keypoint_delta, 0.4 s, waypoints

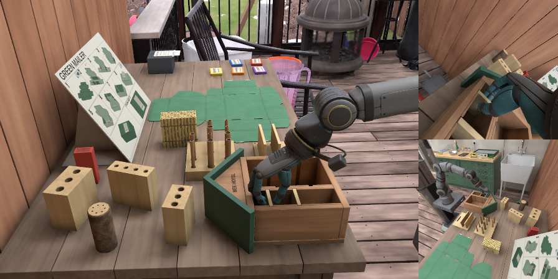R 103 472 593, -1 100 1, -100 -1 -2, 13, tips 12 26 105, 17 52 105, 3 52 105. Base. Camera 1400, -2 49 87, 100 3 0

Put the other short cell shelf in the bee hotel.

R500474502504501499495500499t500500500i500499500m500502500
